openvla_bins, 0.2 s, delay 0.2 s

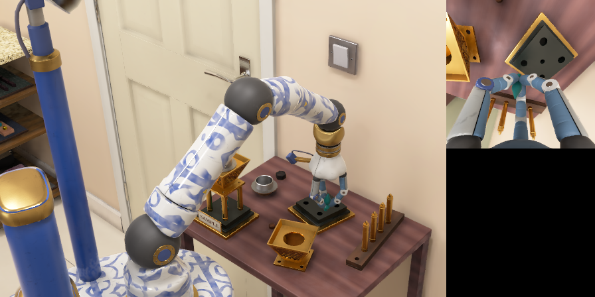R 260 132 1782, 5 84 54, 74 -39 54, 5, tips 0 -13 146, 5 3 145, -11 7 146. Camera 1171, -5 -84 -54

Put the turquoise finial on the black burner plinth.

128 127 138 128 128 129 0 128 128 128 128 128 129 128 127 127
